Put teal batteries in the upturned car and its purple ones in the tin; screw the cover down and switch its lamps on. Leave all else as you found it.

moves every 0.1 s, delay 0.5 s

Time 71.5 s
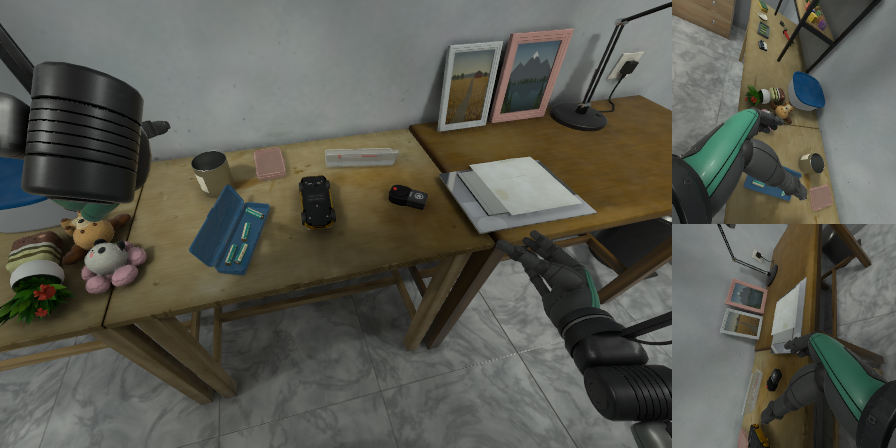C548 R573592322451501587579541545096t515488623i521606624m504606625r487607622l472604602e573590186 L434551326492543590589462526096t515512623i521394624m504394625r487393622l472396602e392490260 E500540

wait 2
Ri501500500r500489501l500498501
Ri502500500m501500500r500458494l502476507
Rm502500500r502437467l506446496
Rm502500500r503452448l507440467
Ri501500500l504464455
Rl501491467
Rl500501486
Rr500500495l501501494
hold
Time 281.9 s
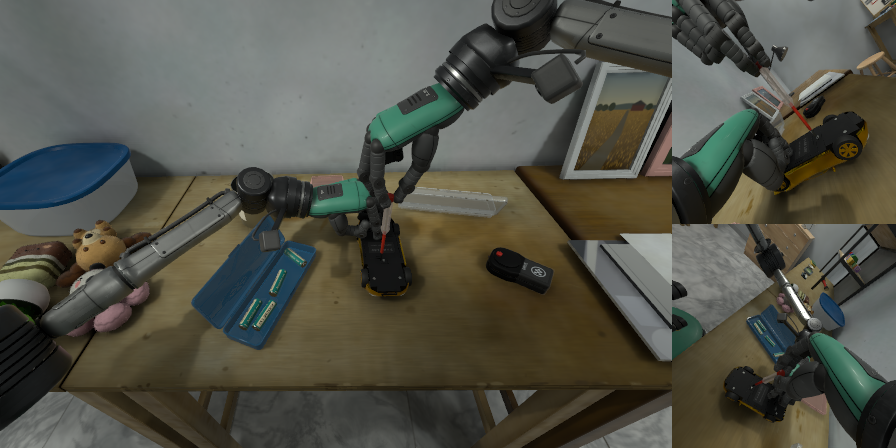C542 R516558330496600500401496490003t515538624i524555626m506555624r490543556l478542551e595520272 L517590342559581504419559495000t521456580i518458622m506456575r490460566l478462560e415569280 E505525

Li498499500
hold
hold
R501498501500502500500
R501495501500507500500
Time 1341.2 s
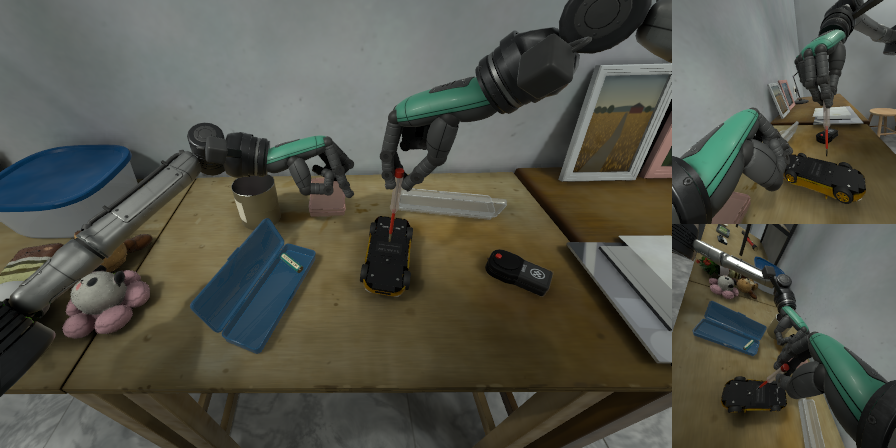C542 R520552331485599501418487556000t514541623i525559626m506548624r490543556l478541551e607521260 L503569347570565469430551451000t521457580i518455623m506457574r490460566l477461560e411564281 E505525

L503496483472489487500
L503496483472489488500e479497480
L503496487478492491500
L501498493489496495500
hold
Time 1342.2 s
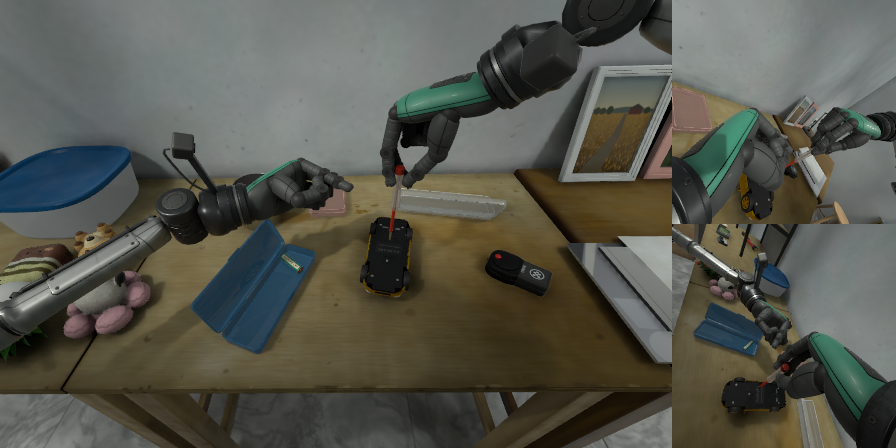C542 R520551331485599501418487556000t514541623i525559626m506548624r490543556l478541551e607521260 L502560335595500468468500405000t521456580i518453624m506457574r490460566l477461560e393567264 E505525

R500498499
hold
hold
hold
Li499498500
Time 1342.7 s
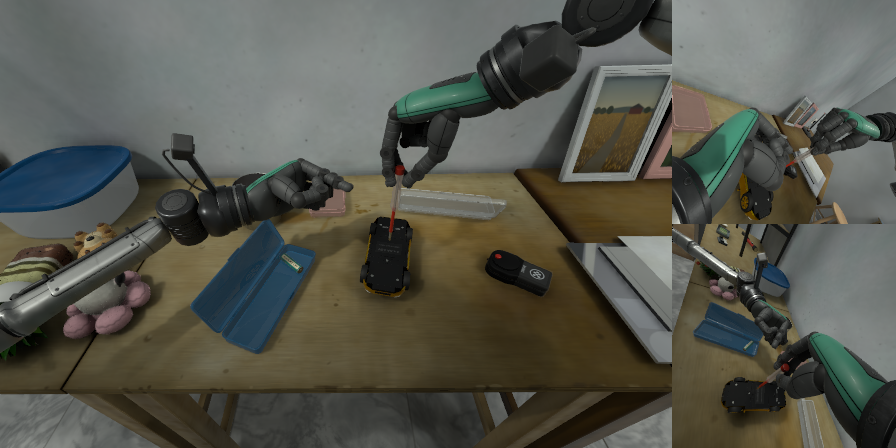C542 R520551331485599501418487556000t514541623i525558626m506548624r490543557l478541551e607520260 L502560335595500468468501405000t521456580i518453624m506457574r490460566l477461560e393567264 E505525

Lt500500510i499489503m500500505
Lt498510531i499474505m499493525
Lt495535542i502454502m499468544l501500500
Lt495553530i506455498m500443541
Lt497540512i505472497m501453522l501500500
Lt499522499i505483496m502469504
Rt500505498m500501501 Lt499509498m501487500
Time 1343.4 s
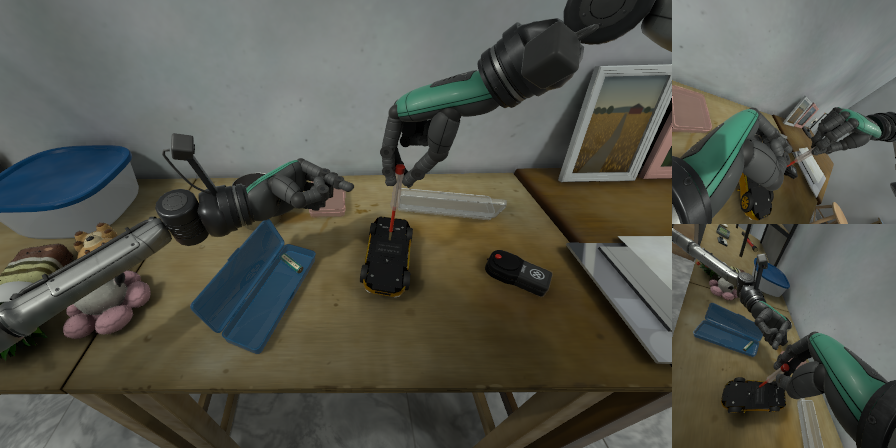C542 R520551331485599501418487556000t514541623i525558626m506548624r490543557l478541551e607520260 L502560335595500468468501405000t521456587i517447626m506457579r490460566l477461560e393567264 E505525

Rt500504497m500502501
Rt500505498
Rm500503501 L501500499t500493501i500503501m500504500
Ri498493498m500502501 L505500498t500488501i500509501m500510500
L508500497t500486501i500511501m500512500
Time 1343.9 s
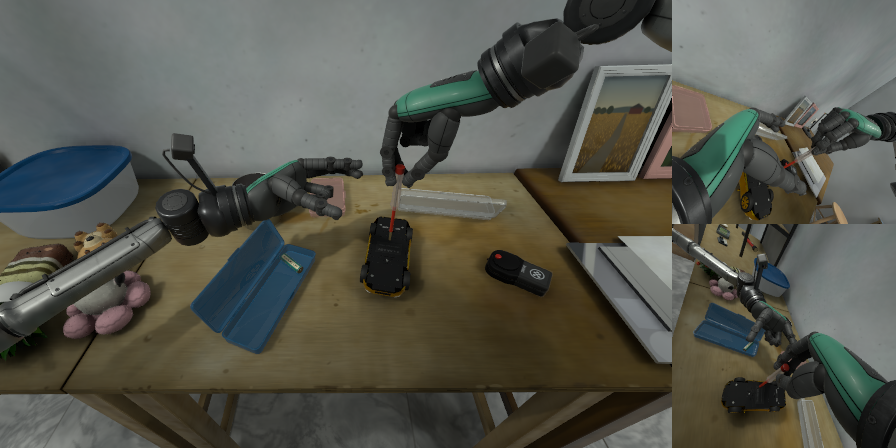C542 R520551331485599501418487556000t514541623i525558626m506548624r490543557l478541551e607520260 L502560335595500468468501405096t516509624i523396625m506398625r490460566l478461560e393567264 E505525

L510499497t500487500i500511500m500512500
Rt500506499m501500500 L510499497t500487500i500511500m500512500
L511499496t500487500i500511500m500512500
L510500496t500487500i500511500m500512500
L510500497t500489500i500511500m500512500
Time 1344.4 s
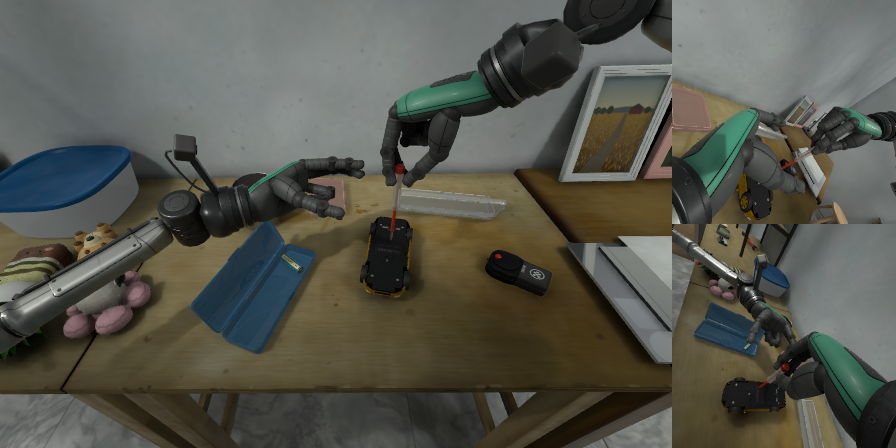C542 R520551331485599501418487556000t513541623i525558626m505548624r490543557l478541551e607520260 L503560335595500468468501405086t515503624i524402626m506401625r490460566l479461560e393568264 E505525

L509500497t500491500i500512500m500512500
L506500497t500492500i500512500m500511500
L502499499t500498499i500503499m500502499r500500499
Lt500501500i500503500m500502500r499500500
Lt500501500i500501500m500501500
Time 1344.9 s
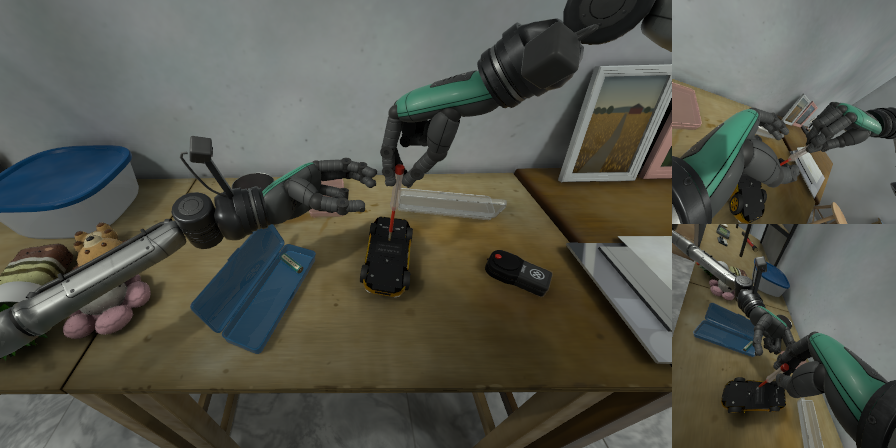C542 R520551331485599501418487556000t514542623i525559627m506548624r490543557l478541551e607520260 L508560333595500468468501405047t515482624i524420626m506421626r490460566l479461560e395568266 E505525

Lt500496500i500504500m500504500r500500499l500500499
Lt500498500i500502500m500502500r501500500l501500500
Lt500498500i500502500
Lt501494499i499504499m500503499r500500499l500500499
Lt500499500i500500499m500499500r499500500l500500501
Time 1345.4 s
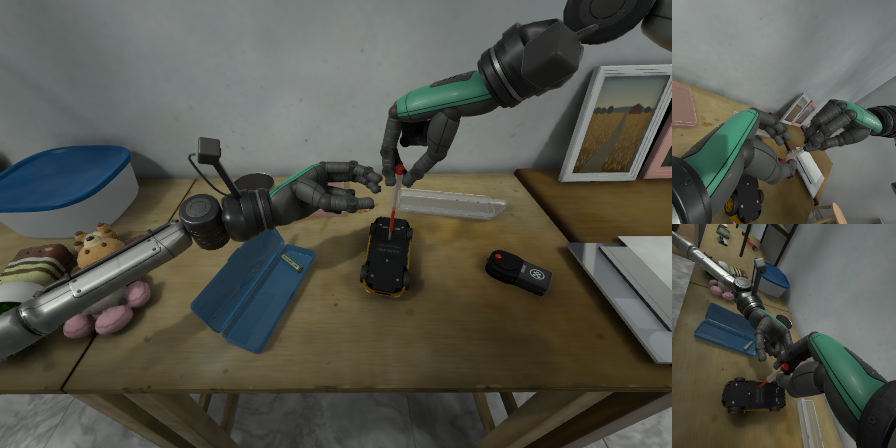C542 R520551331485599501418487556000t514541624i525559627m506548624r490543557l478541551e607520260 L510560332595500468468501405030t515476624i524431626m506431625r490460566l478461560e396568267 E505525

Li500499500m500499500l500500501
Lr500500501
hold
hold
hold
hold
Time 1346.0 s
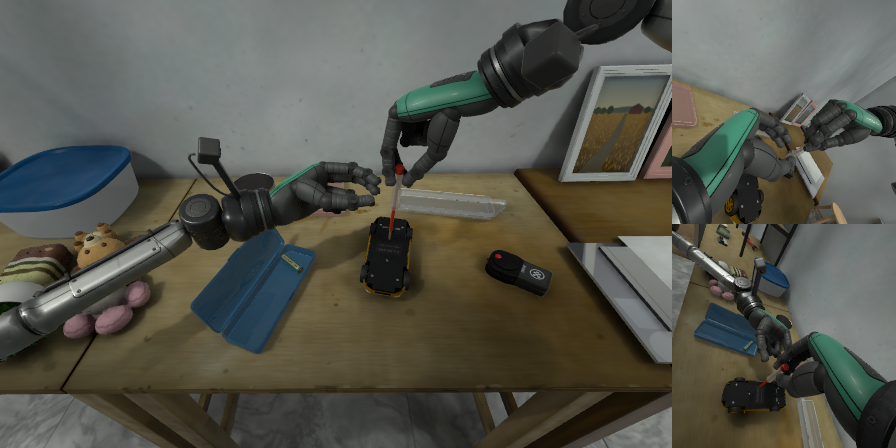C542 R520551331485599501418487556000t514541624i525559627m506548624r490543557l478541551e607520260 L510560332595500468468501405021t515471624i523435625m506434625r490460565l479461560e396568267 E505525

Rt501506498m500501501
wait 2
L505501498502500501500
L511502497503500501500
L514502496503500501500
L513502497502500501500
L512501496
L510501496501500501500
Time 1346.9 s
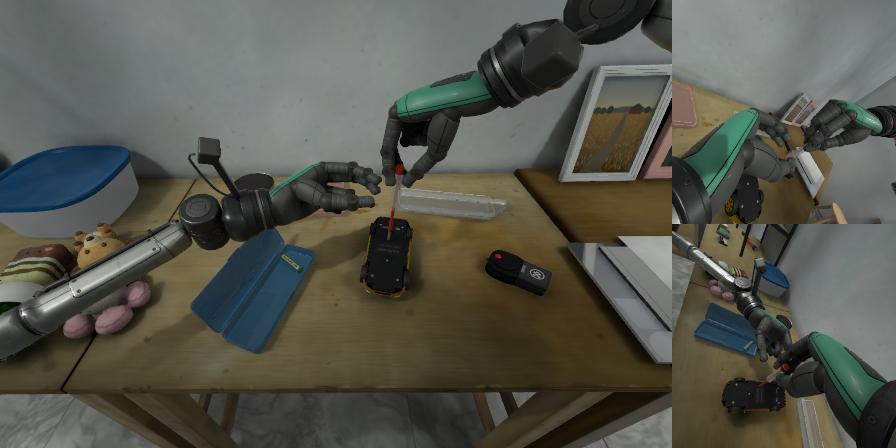C542 R520551331485599501418487556000t514542623i525559627m506548624r490543557l478541551e607520260 L510560332595500468468501405023t515472624i524434625m506434625r490460566l479461560e396568267 E505525

L507500497
hold
hold
hold
L499498500t500495500i500505500m500505500
